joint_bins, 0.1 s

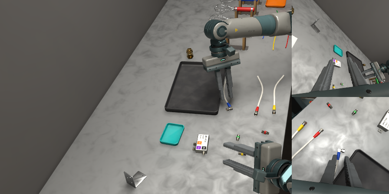R joints 66 10 -58 68 -105 101 -79, 667 0 49, -20 24 -95, 77 64 0, 22. L joints -6 36 29 135 -112 68 54, 534 378 173, 83 -41 -38, 13 -52 84, 39. Torso joints 724. Camera 306 1067 1011, 43 -64 -64, -88 -45 -15

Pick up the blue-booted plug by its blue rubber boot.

127 128 128 129 128 128 127 28 128 128 128 128 128 128 128 79 128
